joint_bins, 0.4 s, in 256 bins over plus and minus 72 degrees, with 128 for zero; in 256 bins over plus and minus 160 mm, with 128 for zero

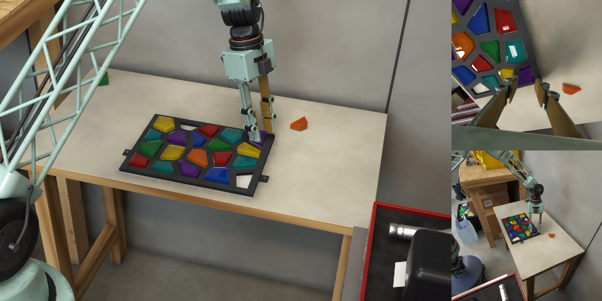R joints 14 52 87 -21 48 118, 843 -298 907, -13 -24 -96, 89 -46 -1, 48. Torso joints 161. Camera -609 -572 1935, 77 20 -60, 27 -96 2

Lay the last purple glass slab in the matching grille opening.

128 129 128 128 127 129 51 128
